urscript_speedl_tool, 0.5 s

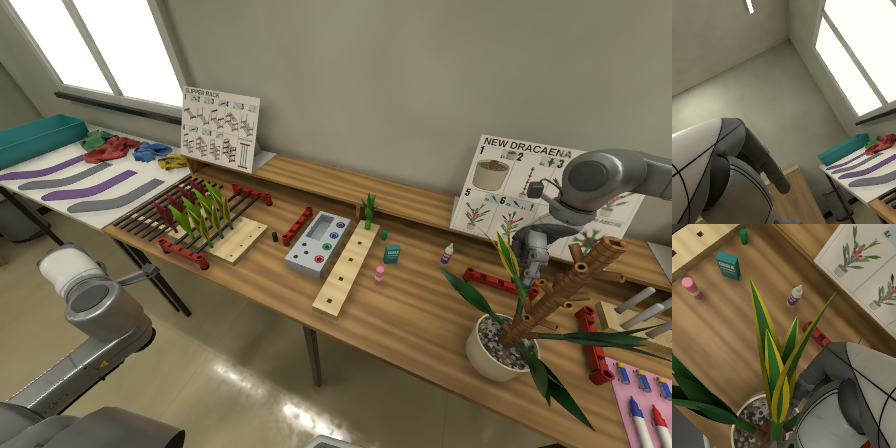R 386 446 307, -23 74 -64, 17 68 72, 14, tips 15 30 134, 16 72 135, 7 47 75, -11 44 68. L -554 452 350, -55 68 48, 63 72 -30, 14, tips 15 -29 134, 17 -72 135, 7 -47 80, -11 -44 71. Base. Camera 713, 0 69 73, 100 0 0

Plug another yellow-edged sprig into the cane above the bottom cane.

speedl(in_tool([-0.019, -0.001, -0.036, 0.00, 0.00, 0.00]), a=5) # right
rq_move(220) # right
set_thumb([0.000, 0.000, 0.000]) # right
set_index([0.000, 0.000, 0.000]) # right
set_middle([-0.002, -0.002, 0.006]) # right
set_ring([0.000, 0.000, 0.002]) # right
speedl(in_tool([0.000, 0.000, 0.000, 0.00, 0.00, 0.00]), a=5) # left
rq_move(220) # left
set_thumb([0.000, 0.000, 0.000]) # left
set_index([0.000, 0.000, 0.000]) # left
set_middle([0.000, 0.000, 0.000]) # left
set_ring([0.000, 0.000, 0.000]) # left
set_base([0.000, 0.000, 0.000])
